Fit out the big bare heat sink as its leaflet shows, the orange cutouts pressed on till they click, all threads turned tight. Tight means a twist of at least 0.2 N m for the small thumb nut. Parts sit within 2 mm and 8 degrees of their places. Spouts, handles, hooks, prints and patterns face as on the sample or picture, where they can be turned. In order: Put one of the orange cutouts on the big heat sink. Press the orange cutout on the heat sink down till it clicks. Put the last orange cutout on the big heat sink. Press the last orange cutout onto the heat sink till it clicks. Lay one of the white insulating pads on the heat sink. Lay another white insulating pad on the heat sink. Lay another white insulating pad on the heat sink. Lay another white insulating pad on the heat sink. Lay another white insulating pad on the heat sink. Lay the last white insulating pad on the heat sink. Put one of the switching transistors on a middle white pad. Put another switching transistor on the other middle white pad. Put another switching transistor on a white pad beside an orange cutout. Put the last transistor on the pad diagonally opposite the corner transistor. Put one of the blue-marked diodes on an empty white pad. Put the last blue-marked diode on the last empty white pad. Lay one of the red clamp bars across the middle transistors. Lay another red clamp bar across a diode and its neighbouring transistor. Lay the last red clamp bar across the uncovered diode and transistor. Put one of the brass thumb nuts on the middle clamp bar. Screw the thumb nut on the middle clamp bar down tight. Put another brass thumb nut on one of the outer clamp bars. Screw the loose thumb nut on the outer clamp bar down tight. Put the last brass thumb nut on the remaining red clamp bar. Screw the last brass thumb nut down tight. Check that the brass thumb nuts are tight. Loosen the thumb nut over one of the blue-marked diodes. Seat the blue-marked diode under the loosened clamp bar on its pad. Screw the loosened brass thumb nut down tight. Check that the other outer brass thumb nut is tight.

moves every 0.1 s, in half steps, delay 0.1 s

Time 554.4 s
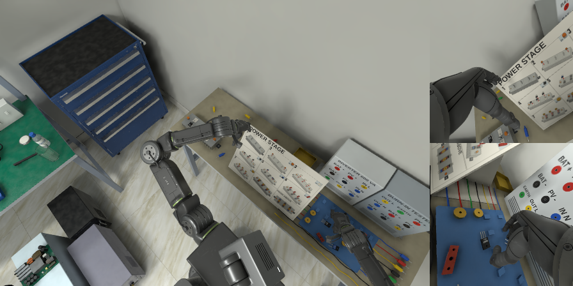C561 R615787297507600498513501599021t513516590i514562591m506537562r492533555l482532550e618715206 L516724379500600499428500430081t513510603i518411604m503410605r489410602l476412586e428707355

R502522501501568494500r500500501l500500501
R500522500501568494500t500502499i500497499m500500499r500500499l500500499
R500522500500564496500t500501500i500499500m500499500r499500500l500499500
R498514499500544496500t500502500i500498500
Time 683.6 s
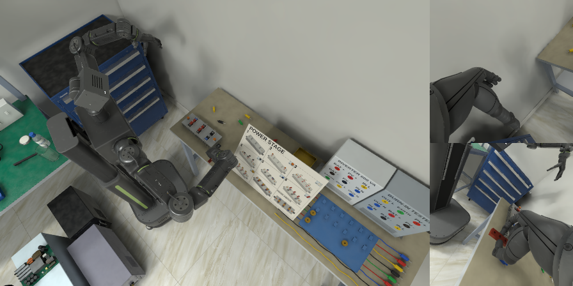C561 R479780379493599508436490576004t515527590i516549591m506538553r492536547l481535543e453725304 L401724524500600499417500444081t513510603i518411604m503410605r489410602l476412586e311707515

hold
hold
R501500498500504500500
R497500510500526500500
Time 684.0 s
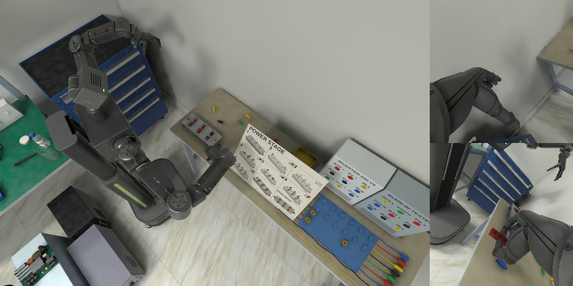C561 R478781381493599508436489576004t515527590i516549591m506538553r492536547l481535543e452725306 L400724525500600499417500444081t513510603i518411604m503410605r489410602l476412586e310707517

R494500521500552500500
R494500531500572500500
R493498533501580498500
R495498534501582498500
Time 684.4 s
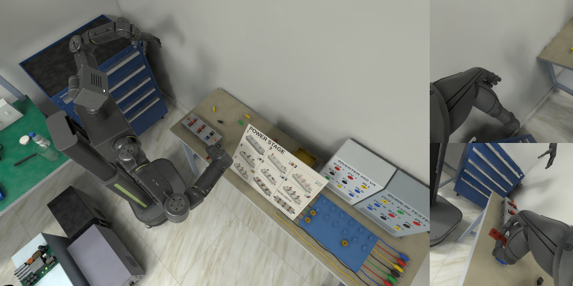C561 R478781383495599509450490586004t515527590i516549591m506538553r492536547l481535543e449725303 L401724525500600500417500444081t513510603i518411604m503410605r489410602l476412586e310707517

R495500534501582498500
R495500536500582500500
R493500535500582500500
R492498537502582499500
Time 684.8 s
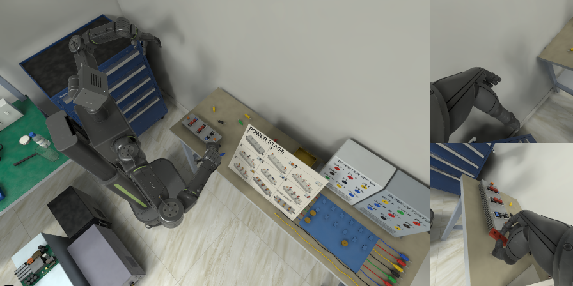C561 R478781389500600509501491600004t515527590i516549591m506538553r492536547l481535543e444725299 L401724525500600500417500444081t513510603i518411604m503410605r489410602l476412586e310707517

R492498537502582499500
R494498538502582499500
R497498536501582498500
R499498537501584498500
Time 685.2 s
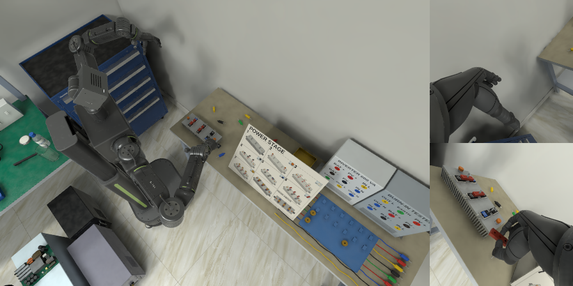C561 R476782395504600507547492588004t515527590i516549591m506538553r492536547l481535543e445726300 L401724525500600500417500444081t513510603i518411604m503410605r489410602l476412586e310707517

R499498537502584499500e574500575
R497498536503584497500
R496498538501580498500e583494610
R493500533500566500500e575452617 Le502500501
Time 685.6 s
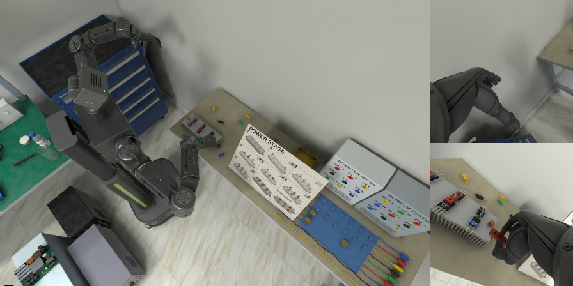C561 R476782402507600505582491556004t515527590i516549591m506538553r492536547l481535543e456726311 L401724525500600500417500444081t513510603i518411604m503410605r489410602l476412586e310707517

R496500524500552500500e559408616
R498498514498542499500e541384606
R502496509498538499500e524388605
R501496511498540499500e514396615
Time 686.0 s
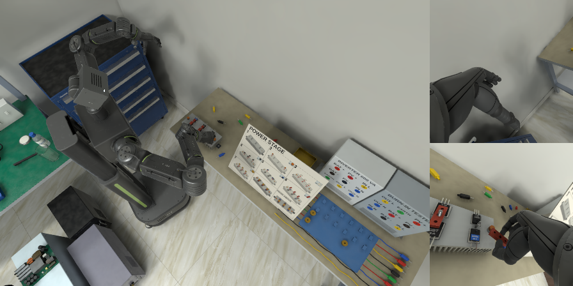C561 R476782407509600503596491525004t515527590i516549591m506538553r492536547l481535543e467715330 L401724525500600500417500444081t513510603i518411604m503410605r489410602l476412586e310707517

R501498519498554499500t501505498i500496499e505392648
R499500527498568499500e491396671
R498498532498580499500e480416674
R495500536498582499500e472444658
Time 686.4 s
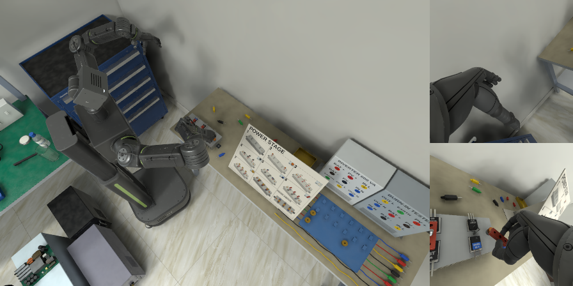C561 R476782409509600500600491502004t515527590i515549592m506538553r492536547l481535543e469697352 L401724525500600500417500444081t513510603i518411604m503410605r489410602l476412586e310707517

R495502536500582500500e469468637
R495508534500580500500e469486618
R495514528499576502500e475502597
R497518520499564502500e480510576
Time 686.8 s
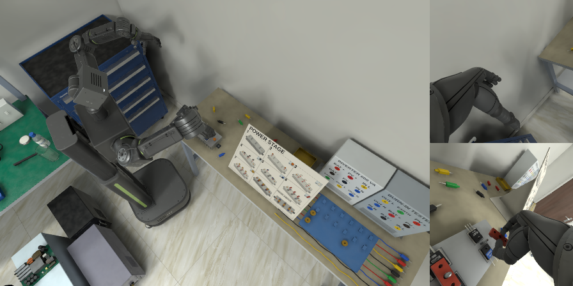C561 R476782416508600495587490451004t515527590i515549592m506538553r492536547l481535543e464689377 L400724525500600500417500444081t513510603i518411604m503410605r489410602l476412586e310707517

R497514510501542502500e488510545
hold
R499502498
hold
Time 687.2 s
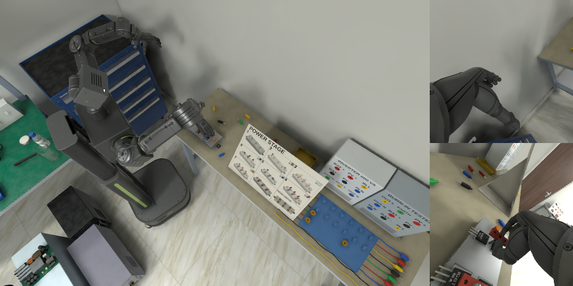C561 R475785419506600493569491428004t515527590i515549592m506538553r492536547l481535543e461690386 L400724526500600499417500444081t513510603i518411604m503410605r489410602l476412586e310707517

hold
hold
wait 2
R502500494
hold
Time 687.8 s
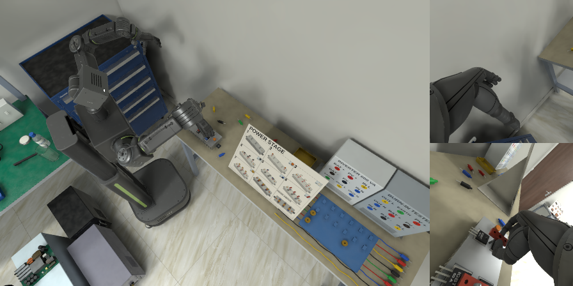C561 R475785419505600493568492428004t515527590i515549592m506538553r492536547l481535543e461690386 L400724525500600499417500444081t513510603i518411604m503410605r489410602l476412586e310707517

hold
R499498498
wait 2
R499500498499498498500
R498500499495496497500
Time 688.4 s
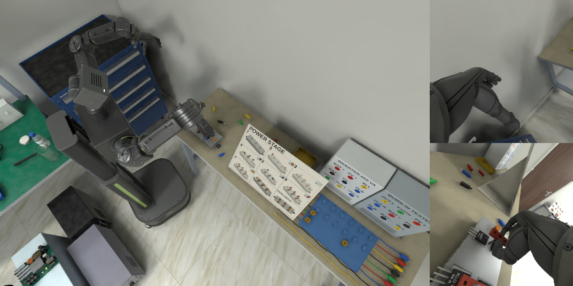C561 R475785418505600493568492428004t515527590i515549592m506538553r492536547l481535543e461690386 L400724525500600499417500444081t513510603i518411604m503410605r489410602l476412586e310707517

R498500499495496497500
R498500499
R498502499
R499504498
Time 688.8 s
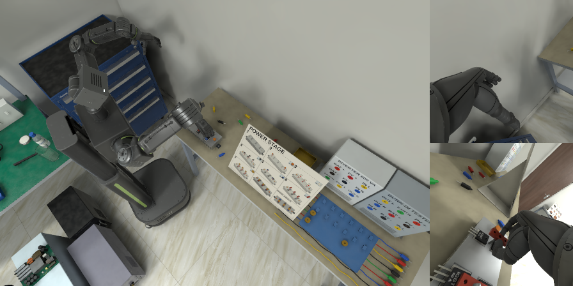C561 R475785419507599491570489429004t515527590i515549592m506538553r492536547l481535543e461691388 L400724525500600499417500444081t513510603i518411604m503410605r489410602l476412586e310707517

R499506498
R501508498
hold
hold
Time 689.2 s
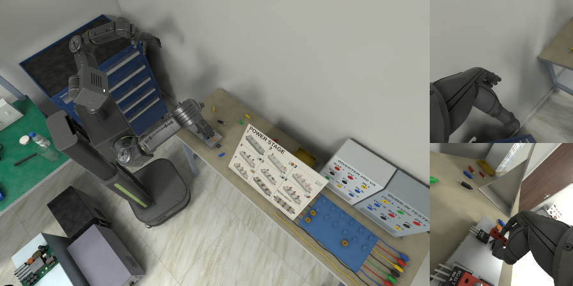C561 R475786419507599491570488429004t515527590i515549592m506538553r492536547l481535543e461691388 L400724525500600499417500444081t513510603i518411604m503410605r489410602l476412586e310707517

hold
R499506496
R499512498
R499518498
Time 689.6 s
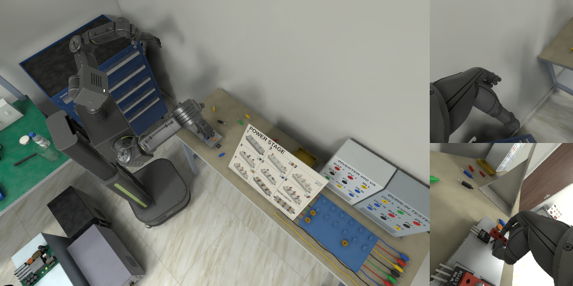C561 R475787419507599491570488429004t515527590i515549592m506538553r492536547l481535543e461692388 L400724525500600499417500444081t513510603i518411604m503410605r489410602l476412586e310707517

R499518498e499508512
R499514498
R499510498
R499506498500502500500
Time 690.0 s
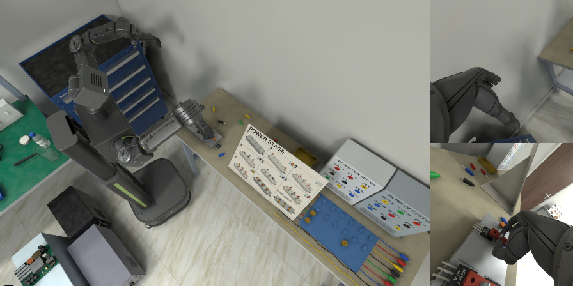C561 R475790419507599491570488429004t515527590i515549592m506538553r492536547l481535543e461693390 L400724525500600499417500444081t513510603i518411604m503410605r489410602l476412586e310707517

R499502498500506500500t500504499
Rt500501500i500499500
Rt500499500i500501500
Rt500499500
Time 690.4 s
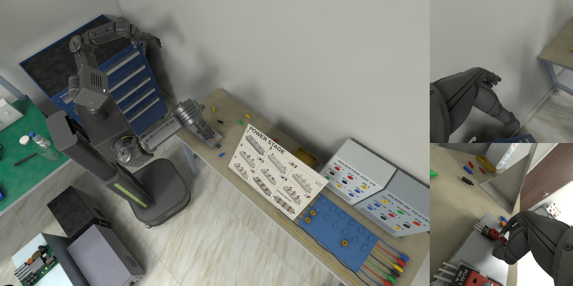C561 R475791419507599491568488428005t515526590i515550592m506538553r492536547l481535543e461694391 L400724525500600499417500444081t513510603i518411604m503410605r489410602l476412586e310707517

Rt500498500i500502500
Rt500497500i500503500
hold
Rt500499500i499503499m500499504r500500501l500499503
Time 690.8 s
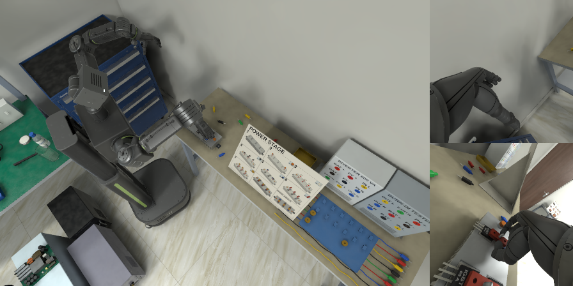C561 R475791419507599490568488427009t515524590i515553592m506538553r492536547l481535543e461694391 L400724525500600499417500444081t513510603i518411604m503410605r489410602l476412586e310707517

Rt500501500m500498506r500498505
R501494496m500498506l501498503
R501486496m499500505r500499503l501499504
R501470498m499501504r500500502
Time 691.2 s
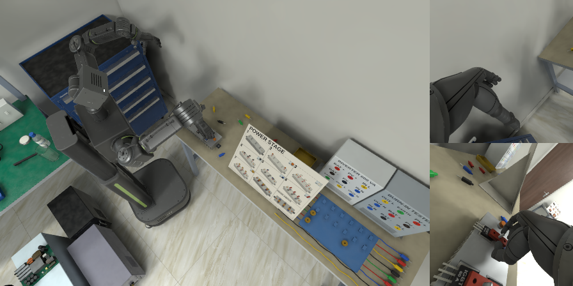C561 R475790419507599490568488427009t515524590i514555592m506536559r492534552l482533546e461694391 L400724525500600499417500444081t513510603i518411604m503410605r489410602l476412586e310707517

R499458498r500500502l500500503e490470489
R497450495i500499500e485462488
R492452492i500499500r500500502e482460489
R485458488e485464488
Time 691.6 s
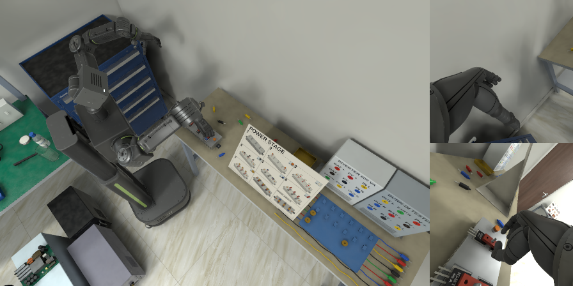C561 R475784418507599491568488427009t515524590i514555592m505537562r492534554l482533550e460689389 L400724525500600499417500444081t513510603i518411604m503410605r489410602l476412586e310707517

R476468481e484468490
R463480474r500500501e478464498
R453488465e472464505
R448494462e474468506
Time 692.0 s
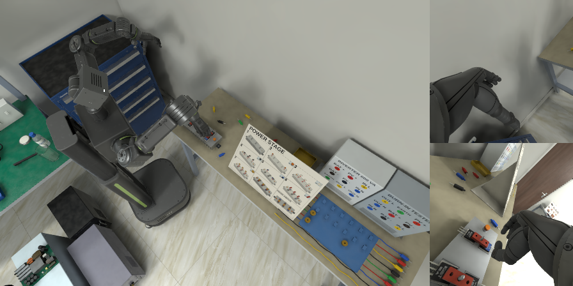C561 R470778416507599491568488427009t515524590i514555592m505537562r492534555l482533550e457683387 L400724525500600499417500444081t513510603i518411604m503410605r489410602l476412586e310707517

R449498464e483478504
R465500474
R481500485
hold
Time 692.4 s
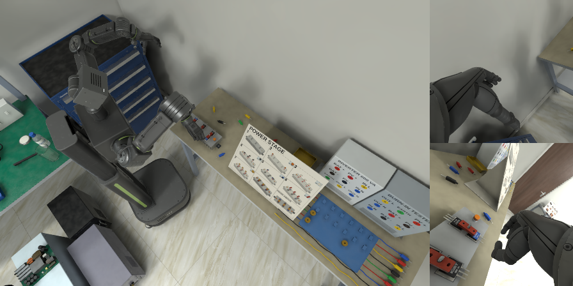C561 R463778410507599491568488427009t515524590i514555592m505537562r492534556l482533550e453678388 L400724525500600499417500444081t513510603i518411604m503410605r489410602l476412586e310707517

hold
hold
R501490498
R501482498
R501472498
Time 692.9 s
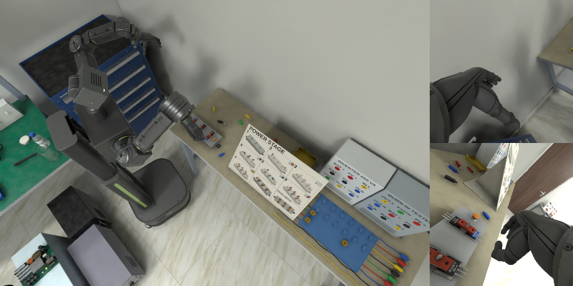C561 R463778410507599490568488427009t515524590i514555592m505537562r492534556l482533550e453678387 L400724525500600499417500444081t513510603i518411604m503410605r489410602l476412586e310707517

R499472498
R499478498
hold
hold
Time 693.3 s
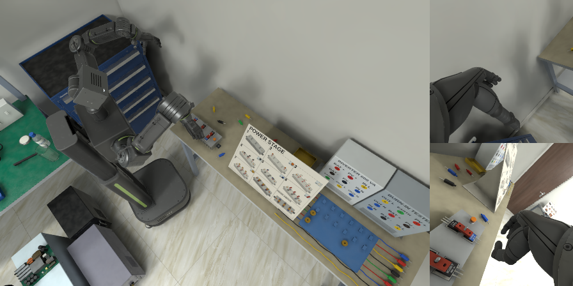C561 R463773410507599491568488427009t515524590i514555592m505537562r492534556l482533550e452675385 L400724525500600499417500444081t513510603i518411604m503410605r489410602l476412586e310707517

hold
hold
B500498500
B500493501
B501486502
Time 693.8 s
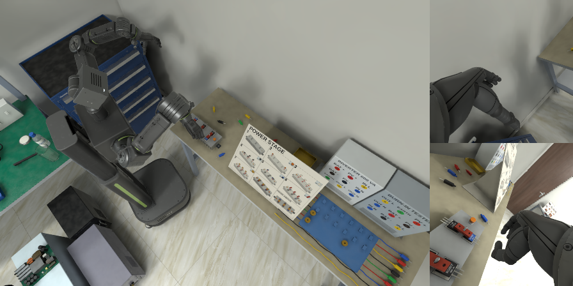C561 R463773410507599490568488427009t515524590i514555592m505537562r492534556l482533550e452675384 L400724525500600499417500444081t513510603i518411604m503410605r489410602l476412586e310707517

B501479503
B502473503
B502468504
B502463505
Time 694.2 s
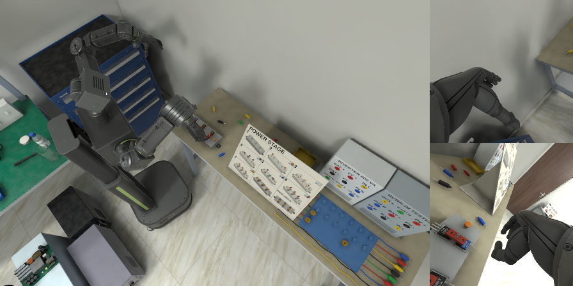C561 R467773405507599490568488428009t515524590i514555592m505537562r492534556l482533550e457675379 L404724519500600499417500444081t513510603i518411604m503410605r489410602l476412586e314707511

B502458506
B503453507
B504448507
B504443508
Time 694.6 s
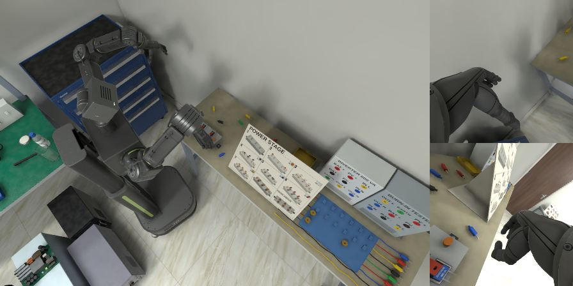C561 R477773394507599491569488429009t515524590i514555592m505537562r492534556l482533550e467675367 L412724507500600499418500442081t513510603i518411604m503410605r489410602l476412586e322707497

B504439508
B504435509
B504432509
B504429510
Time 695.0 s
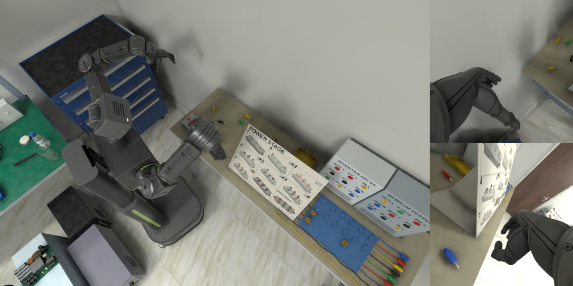C561 R492773377507599491571488431009t515524590i514555592m505537562r492534556l482533550e482675351 L425724489500600499420500441081t513510603i518411604m503410605r489410602l476412586e335707477

B504427510
B505425510
B505423510
B505422510
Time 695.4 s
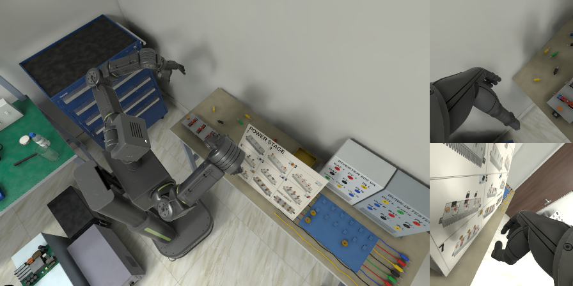C561 R510773357508599491573488433009t515524590i514555592m505537562r492534556l482533550e502675331 L440724467500600499421500438081t513510603i518411604m503410605r489410602l476412586e351707453

B505421511
B505421511
B505421511
B505422510
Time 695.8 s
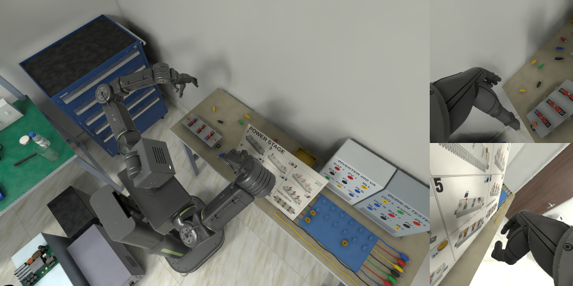C561 R531773337508599491575488435009t515524590i514555592m505537562r492534556l482533550e523675310 L457724444500600499423500436081t513510603i518411604m503410605r489410602l476412586e369707427

B505423510
B505425510
B505427510
B504429510
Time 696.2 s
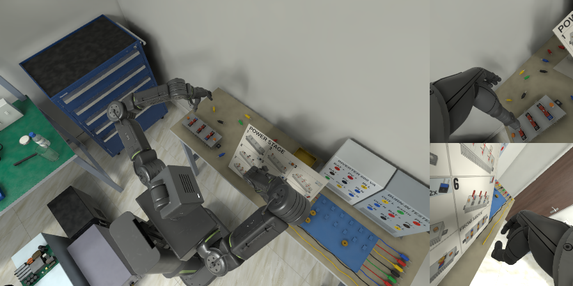C561 R552773317508599492577488437009t515524590i514555592m505537562r492534556l482533550e545675290 L475724423500600499425500434081t513510603i518411604m503410605r489410602l476412586e387707403

B504432509
B504435509
B504439508
B503444508
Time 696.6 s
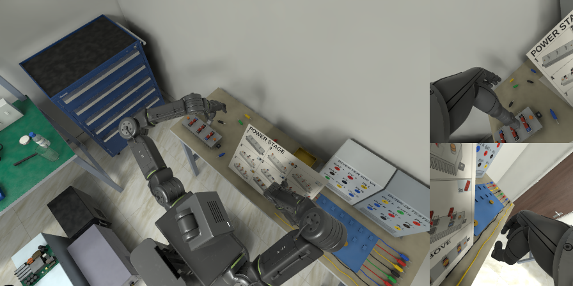C561 R569773302508599492578488439009t515524590i514555592m505537562r492534556l482533550e565675273 L490724406500600500427500432081t513510603i518411604m503410605r489410602l476412586e404707381

B503449507
B503453506
B503457506
B502463505
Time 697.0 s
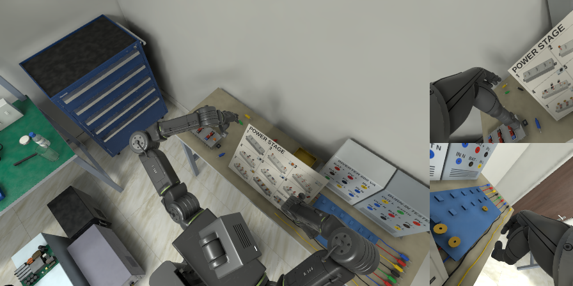C561 R587773287508599492580489441009t515524590i514555592m505537562r492534556l482533550e580675260 L505724389500600500428500430081t513510603i518411604m503410605r489410602l476412586e417707365

B502469504
B501474503
B501480503
B501486502
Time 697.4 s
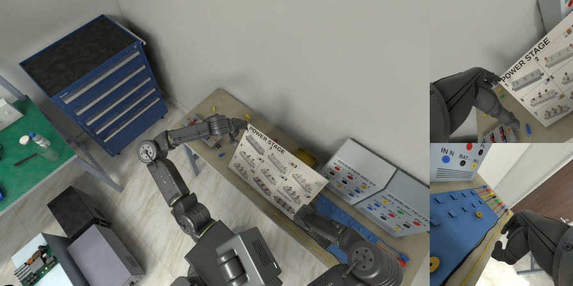C561 R596773279508599492580489442009t515524590i514555592m505537562r492534556l482533550e590675252 L513724380500600500429500429081t513510603i518411604m503410605r489410602l476412586e426707355

B501492501
hold
hold
hold
